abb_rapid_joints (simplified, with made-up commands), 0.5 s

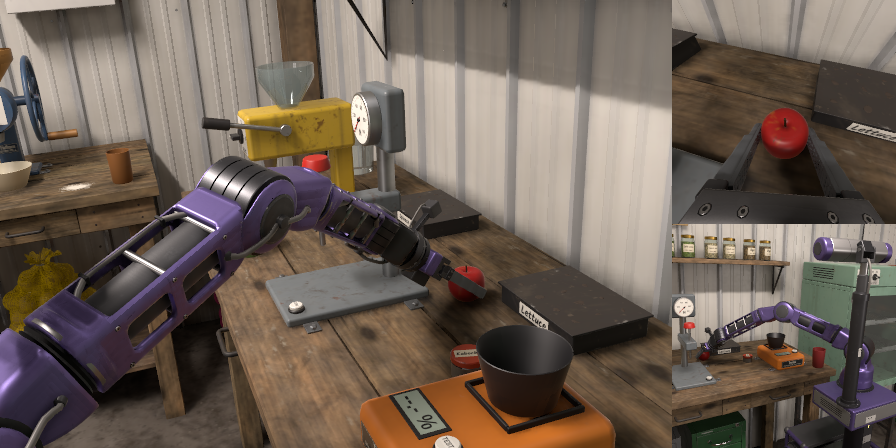R joints -32 66 15 56 101 -29 83, 721 447 30, 76 16 -64, 20 -98 0, 61. Torso joints 120. Camera 201 -511 565, 27 90 -35, 95 -31 -7
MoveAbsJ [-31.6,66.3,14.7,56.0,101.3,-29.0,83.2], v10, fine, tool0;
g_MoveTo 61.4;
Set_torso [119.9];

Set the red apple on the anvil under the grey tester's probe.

MoveAbsJ [-31.6,67.4,14.7,54.6,101.2,-28.9,83.0], v20, fine, tool0;
g_MoveTo 50.9;
